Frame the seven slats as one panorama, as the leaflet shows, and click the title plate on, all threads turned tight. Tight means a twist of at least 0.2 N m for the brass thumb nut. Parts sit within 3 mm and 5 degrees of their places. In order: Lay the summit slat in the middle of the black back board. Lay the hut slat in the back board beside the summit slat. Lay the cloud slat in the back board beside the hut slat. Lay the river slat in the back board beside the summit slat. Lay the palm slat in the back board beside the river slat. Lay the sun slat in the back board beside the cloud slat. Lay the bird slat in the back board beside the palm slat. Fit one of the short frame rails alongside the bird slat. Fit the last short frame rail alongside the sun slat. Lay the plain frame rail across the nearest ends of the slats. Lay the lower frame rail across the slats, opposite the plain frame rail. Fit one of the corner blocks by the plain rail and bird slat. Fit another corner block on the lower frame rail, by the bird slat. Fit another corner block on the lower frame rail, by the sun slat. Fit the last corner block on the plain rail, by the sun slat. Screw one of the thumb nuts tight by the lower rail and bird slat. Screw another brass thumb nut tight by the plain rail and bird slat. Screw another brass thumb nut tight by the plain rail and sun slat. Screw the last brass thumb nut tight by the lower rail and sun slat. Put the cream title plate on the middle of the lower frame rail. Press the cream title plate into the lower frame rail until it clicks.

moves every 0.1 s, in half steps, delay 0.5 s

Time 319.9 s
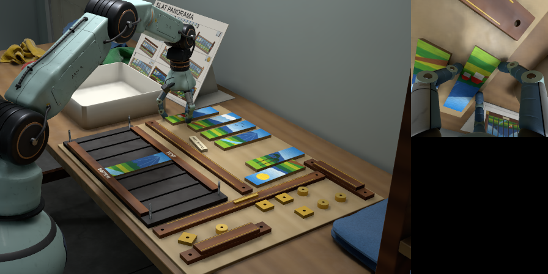C525 R486681680501600500445501584075t500457647i540523646m460523647e447588608

Ri490494499
Rt500508499m508494499
hold
Rt500509499i495494499
Rt500508498m504494499
hold
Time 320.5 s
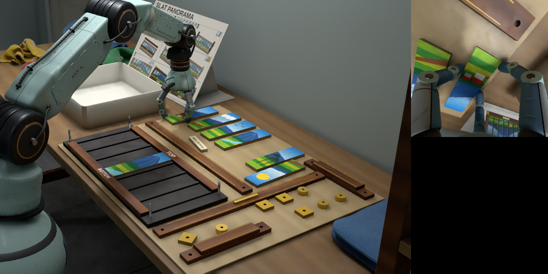C525 R486681680501600500445501584071t500460646i539523646m462523647e447588608

R500504500
R501500498
R501492498i497493499m503493499
R502484501
R500470500
R500452500
R497436496i499494500m502494499
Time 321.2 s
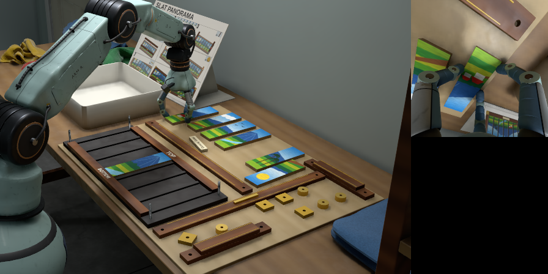C525 R486681680502600500445501584066t500460647i535522646m465522646e447588608

R493428488
R482438467499500502500
R467462440
R454484416496500503500i494496499m505496499
R447494402
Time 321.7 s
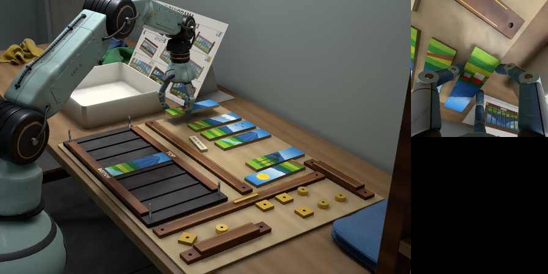C525 R486673679502600500445501584065t500459647i535521646m465521646e446586606

R445500396496500503500
R442500395498500504500
R442500395497500505500i498495499m503494499
R443500397496500505500
R443500397496500505500
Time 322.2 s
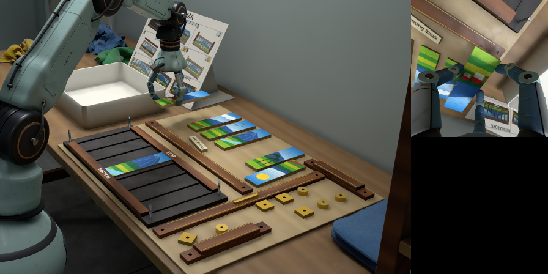C525 R478662665501600499445501583065t500460646i535521646m466521646e441569595

R443498396496500505500
R443498396i499494499
R443500397496500503500
R447506406
R456518419496502503500
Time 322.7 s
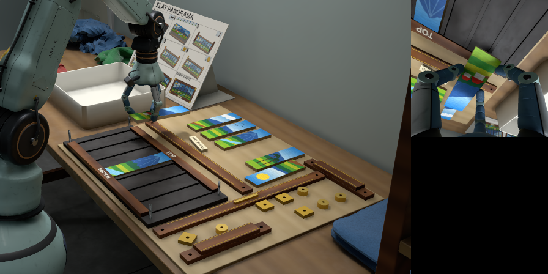C525 R462662636498600497445501583063t500460646i533522646m467521646e432551576

R469530443
R484540473498500504500
R495534491
R499518497i499494500m501494499
hold
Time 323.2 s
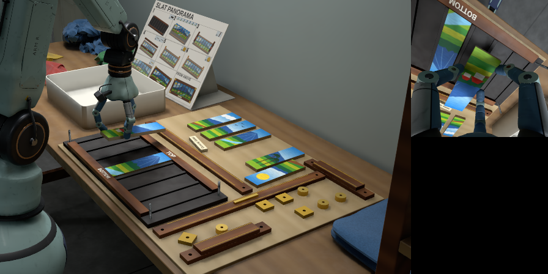C525 R447663609496600496445501583063t500460646i533521646m467521646e422541556

hold
hold
hold
R504506502
R505512503503500499500
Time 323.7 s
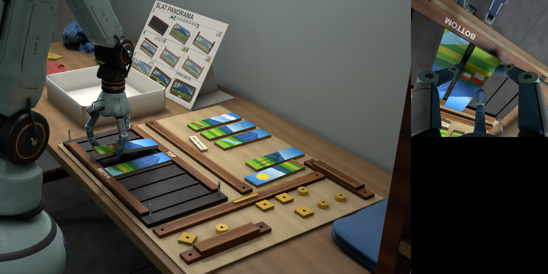C525 R444670603494600495445501584063t500460646i533521646m467521646e422541556

R504516502
R500516500i500494499m500493499
R502514501
R504510502
R503508504
hold
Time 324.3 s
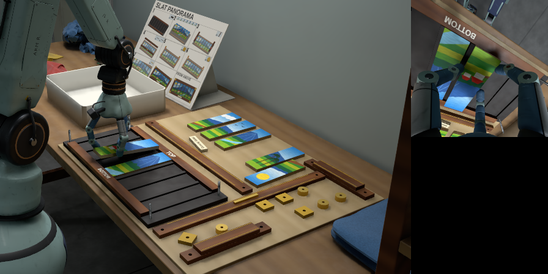C525 R445671604494600495445501584063t500460646i533521646m467521646e423542557

R502502501
hold
hold
hold
hold
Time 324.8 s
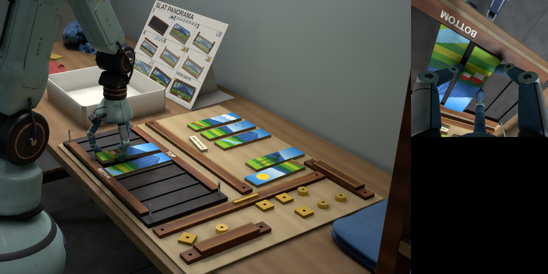C525 R445675604495600496445501584063t500459646i534521646m467521646e424543560

Rt500505499i500497500m500497500
Rt500499500i499500500m500500501
Rt500498500i502501500m498501500
Rt500496500i504502500m496502500
Rt500496500i505502500m495502500
Rt500497500m495502500
Ri503501500
Rm497500500
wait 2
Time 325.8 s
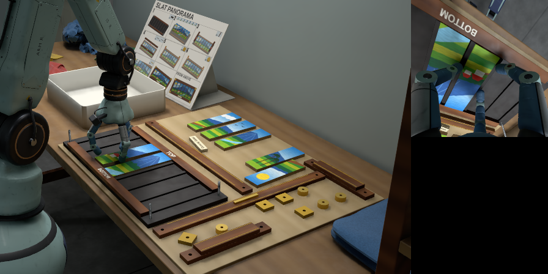C525 R445675604495600496445500584069t500456647i536522646m465522646e424543560

R500476500
R504452506t500498500i502501500m498501500
R518448522
R538458542
R561476567500500500500
R579492586501500498500
R586500594502500496500m499500501
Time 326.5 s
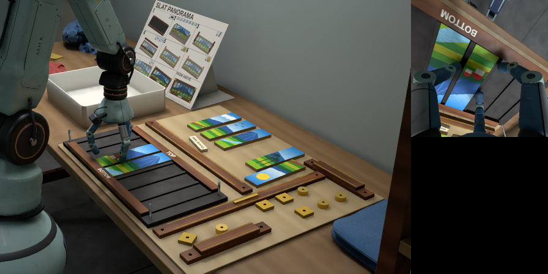C525 R445673604495600496445500584076t500454647i539523646m461523646e424542559

R586502594
R586502594504500495500
R586502594
R586500594504500495500
R585502596503500495500
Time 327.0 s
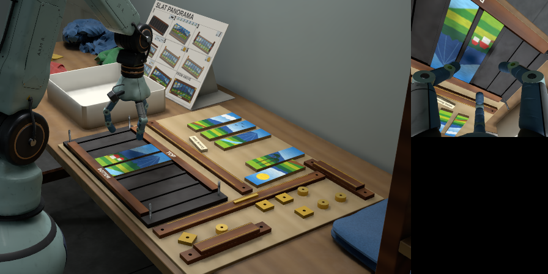C525 R458664618495600496445501584079t500452647i541524646m459524646e427545564

R587502597503500495500
R586504594504500495500
R576512583
R559524566
R538540542
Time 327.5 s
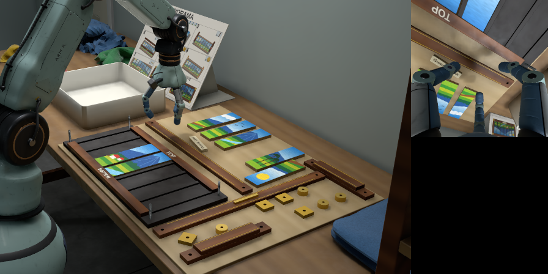C525 R481664644497600498445500584080t500452647i541524646m458524647e440558582

R517546519
R505530504
R500510500
R500500500501500498500
hold
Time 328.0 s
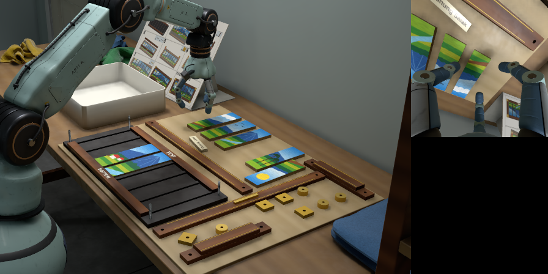C525 R502666666500600499445500584080t500452647i541524646m458524647e452582599

hold
hold
R500514500499500497500
R497528501
R497532501
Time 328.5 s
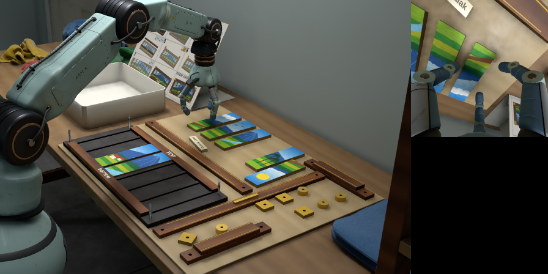C525 R504673669500600500445500584080t500452647i541524646m458524647e454587601

R500530500
R500524500
R500516500
R500508500
hold
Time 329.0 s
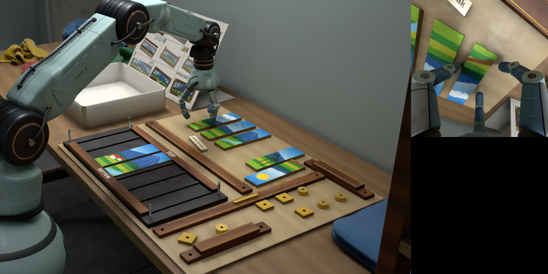C525 R504677669502600499445501584080t500452647i541524646m458524647e454587602

hold
R500504500498500499500i501500501
hold
hold
Rt500505500i496497501m504497500
Ri496497500
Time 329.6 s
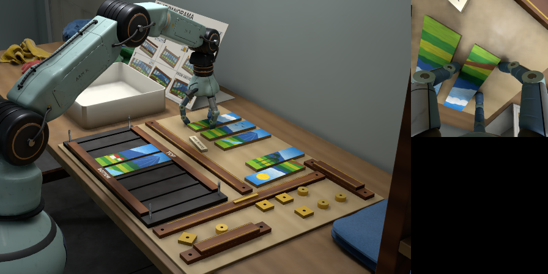C525 R504681669502600500445501584080t500452647i541524646m458524647e455589602

Rt500505500
Rt500505500i496497500m505498500
R501504498t500505500i496497500m505498500
Rt500505500i496498500
Rt500499500i496497500m500499500
Ri496497500m499500500
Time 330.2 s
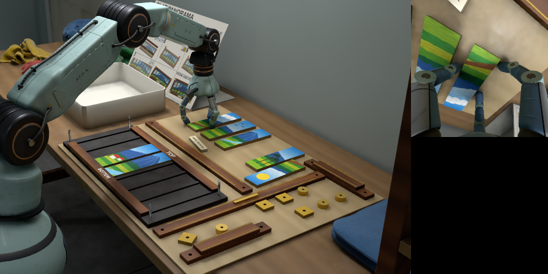C525 R504681669502600499445502584076t500455647i541524647m461522647e455589602

hold
Ri496497500
Rt500503500i498498500m503498500
Rt500506499i494496499m507495499
Rt500508498i492495498m509494498
hold
Rt500509499i493494499m507494499
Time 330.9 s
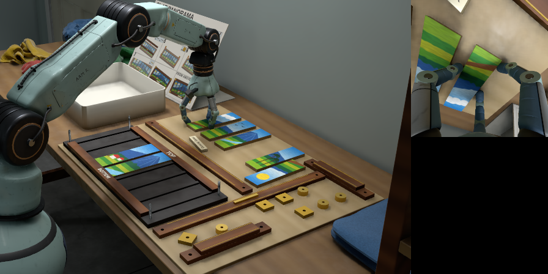C525 R504681669502600499445502584070t500457647i538522647m464522647e455589602

Rt500509499i496495500m505494499
Ri497494500m504494499
hold
R500498500
R500494500t500508498i498494499m502493499
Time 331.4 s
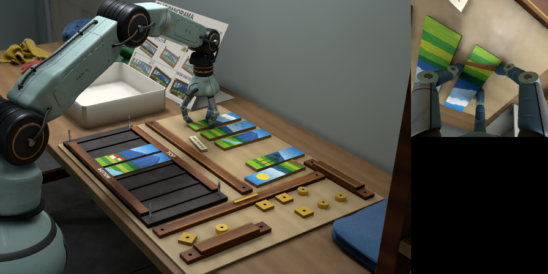C525 R504681669502600499445502584062t500459646i532521646m469520646e455589602

R500486500
R500478500
R500462500i499494499
R498444499
R492432494
R482430487
R459448469i500494499m501493499
R435474449499500502500
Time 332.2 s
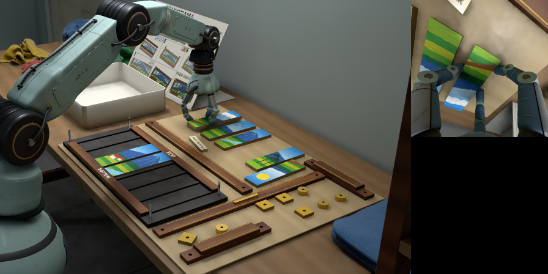C525 R504678669502600499445502584061t500458647i532520646m469519646e454588602

R419490437498500504500
R411496431
R407500429496500503500
R406500427496500505500
R406500427
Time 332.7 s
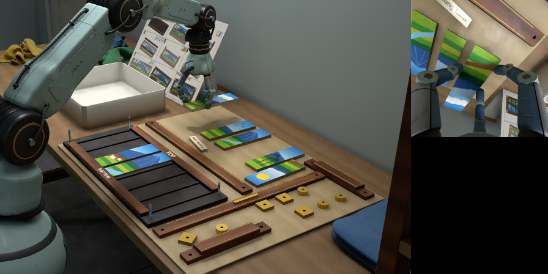C525 R499663665502600499445502584061t500458647i532519646m469519646e450577597

R408500428497500505500
R406500428496500505500
R407500429496500505500
R407498429
R409500430497500505500
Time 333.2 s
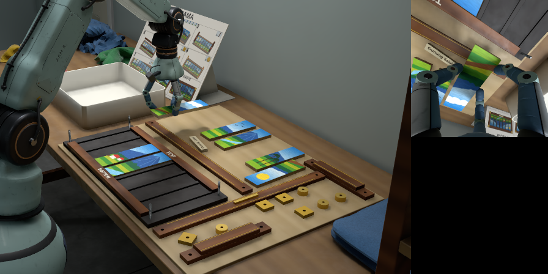C525 R475661647500600498445502584062t500457647i532519646m469519646e437557582

R423512439
R438526453496500503500
R464536474
R485538489
R495526496
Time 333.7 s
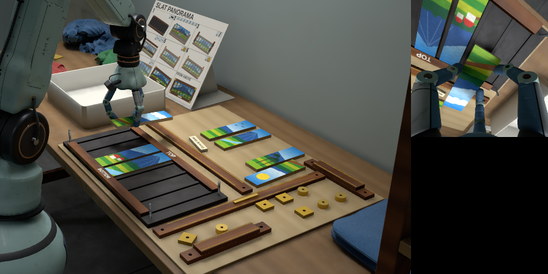C525 R450661627498600496445502584062t500457647i532519646m469519646e425545566

hold
hold
hold
hold
R501510503
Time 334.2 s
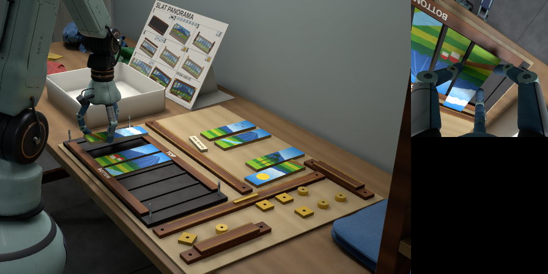C525 R436668617496600495445502583062t500457647i532519646m469519646e422543562

R498518504501498498500
R498520504
R500516500
R504514502
R504512502
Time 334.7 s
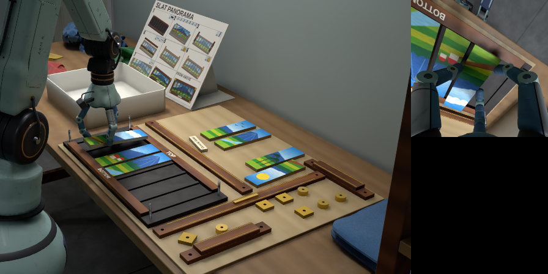C525 R436670616496600495445502583062t500457647i532519646m469519646e422543563

R503508504
R502506501
hold
R500500500
hold
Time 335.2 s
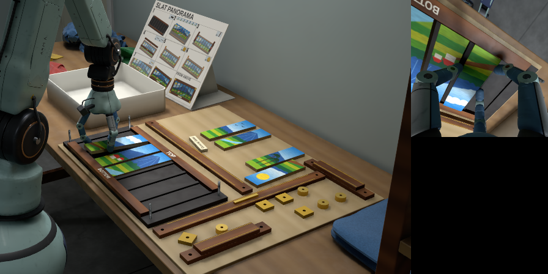C525 R436675617496600495444502583062t500457647i532519646m469519646e424545566

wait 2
Rt500505499i500497500m500497500
Rt500499500i499500500m501500500
Rt500498500i502501500m498501500
Rt500496500i504502500m496502500
Rt500496500i507503500m491504500
Ri507503501m492504500
Rt500500501i505502501m494503500
Rt500501500
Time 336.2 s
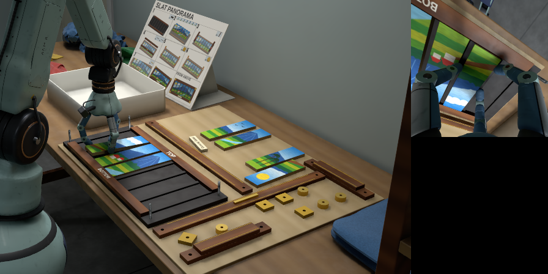C525 R436676617496600495444502583063t500456647i532520646m469519646e424545568

hold
hold
R502476501
R506452501500504500500t500499500i502501500m498500500
R527446504500518500500
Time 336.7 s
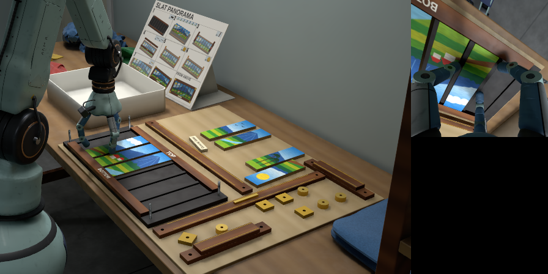C525 R436676617496600495444502583077t500453647i540523647m460524646e424545568

R551454509500538500500
R583474517501566498500
R603492520501590498500
R606500519501602498500
R601502517502604496500
R592502515500602496500
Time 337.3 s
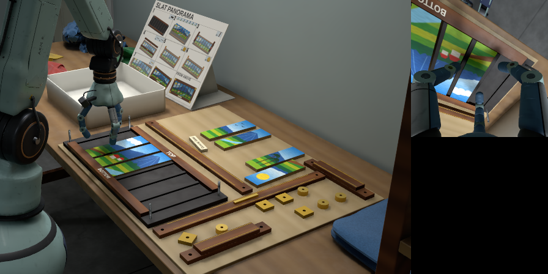C525 R439667618496600495449502586079t500453647i541523647m459524646e423543562

R588500515500602496500
R587500517500602496500
R585500516499602497500
R585500516499602497500
R587500517497604496500
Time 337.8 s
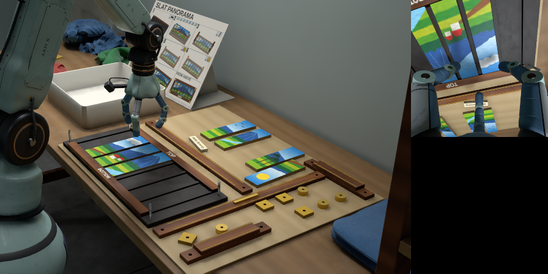C525 R464664623495600500528501596080t500452647i542524647m458524646e430546566

R590500516497604496500
R593502518499604497500
R600502519498602499500
R604502519498600499500
R600512519498588499500
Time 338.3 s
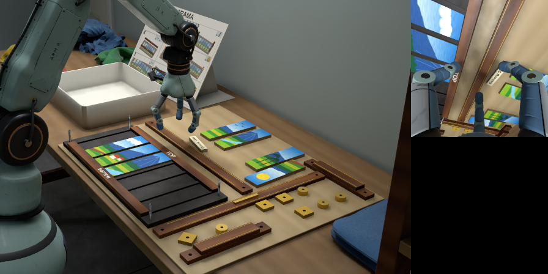C525 R488664627498600503595501532080t500452647i542524647m458524646e440553572

R583524515498568499500
R553538510499540497500
R524544505501516498500
R505530503501504498500
hold
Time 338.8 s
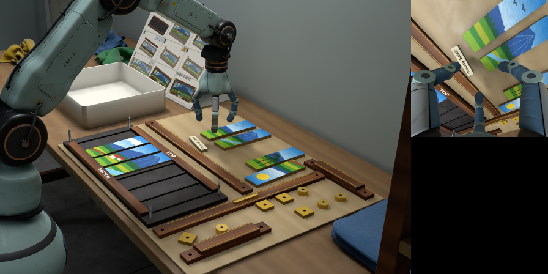C525 R515664631500600501580500440080t500452647i542524647m458524646e454566579

hold
hold
hold
R499514497502500501500
R499528497504500502500
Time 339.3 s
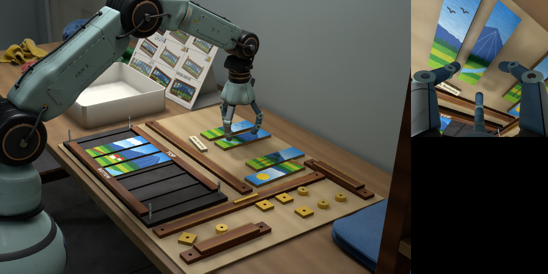C525 R527673634501600500555500417080t500452647i542524647m458524646e463578584

R499534497
R500530500
R499524502
R499516502
R498508499
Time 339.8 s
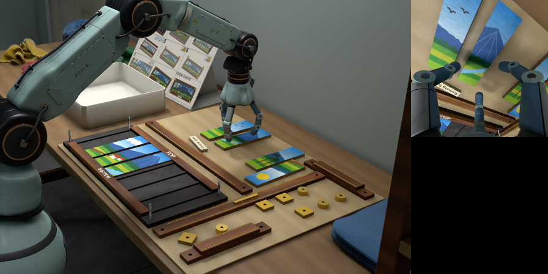C525 R527674634501600501555500417080t500452647i542524647m458524646e463578584

hold
Rm500501501
hold
hold
Rt500505500i495498500m504498501
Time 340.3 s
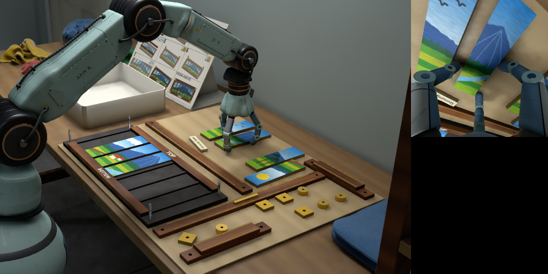C525 R527681634500600502555501417080t500452647i541524646m458524646e465580584

hold
Rt500505500m504498500
Rt500505500i496498500m504498500
Rt500505500i496498500m504498500
Rt500501500m501500500
Rt500502500i498498500m502499500
Rt500505499i495496499m507496499
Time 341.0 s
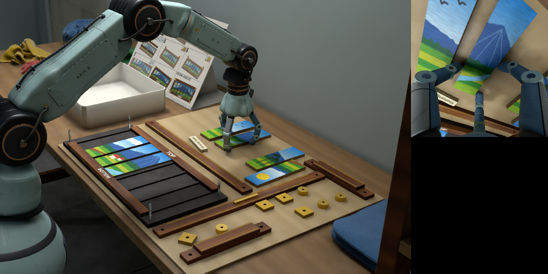C525 R527681633500600502555501417075t500456647i540523647m460523647e465580584

Rt500508498i492494498m510494498
hold
Rt500509498i493494499m507494499
Ri495494499m504495500
Rt500508499m503494500
hold
Ri497493500m502494500
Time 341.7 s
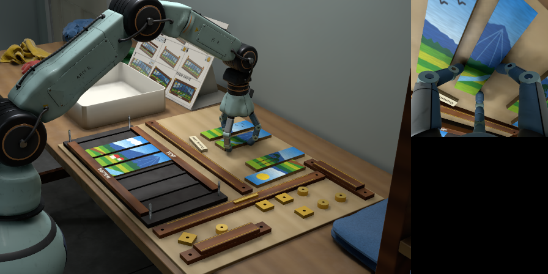C525 R527681633500600502555501417067t500459647i535521646m463522646e465580584

R500502500
R499498502
R499492502i498493499m501494499
R500484500
R500470500
R500452500
R497436496t500509498i499493499m501494500
R491428491
R473438474499500502500
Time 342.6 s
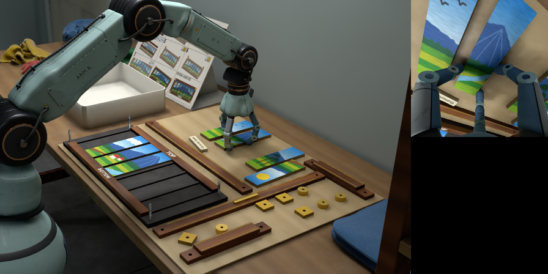C525 R527680634500600502555501417063t500459647i532520647m466521646e465580584

R450462452
R432482434499500502500
R419494424498500504500
R414500419496500505500
R413500417
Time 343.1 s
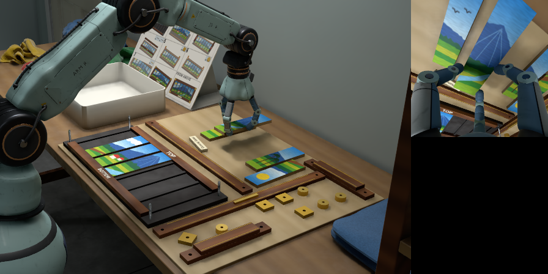C525 R526667633500600502555502417064t500458647i533520646m466520646e461574581

R413500417498500504500
R413500419497500505500
R414500419496500505500
R414500419496500505500
R415498418497500505500
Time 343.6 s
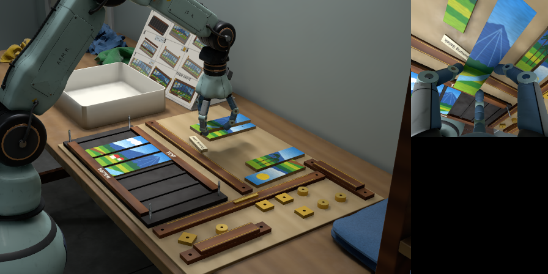C525 R508662615498600501555502417064t500458647i533519646m466520646e447556570

R413498417497500505500
R421506425
R434518438496500503500
R454530458
R477540478
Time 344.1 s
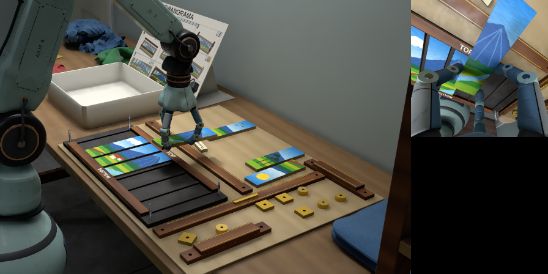C525 R484662593496600499555501417064t500458647i533519646m466520646e430544556

R493536492
hold
R500502500
hold
hold
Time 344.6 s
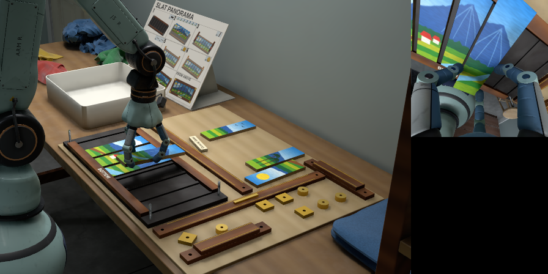C525 R465665575494600497555501417064t500458647i533519646m466520646e417539547

hold
R501508498501502498500
R503516495
R504516497
R503516499
